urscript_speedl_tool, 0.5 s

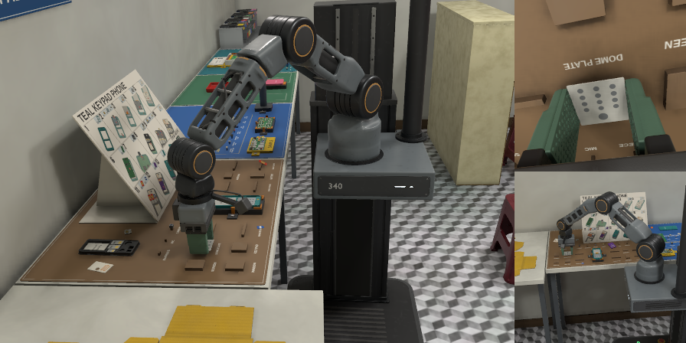R -151 562 906, 0 100 0, -11 0 -99, 41. Base. Camera 580, -3 41 91, 100 6 0

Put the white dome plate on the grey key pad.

speedl(in_tool([0.051, -0.127, -0.091, 0.00, 0.00, 0.00]), a=5)
rq_move(148)
set_base([0.000, 0.000, 0.000])
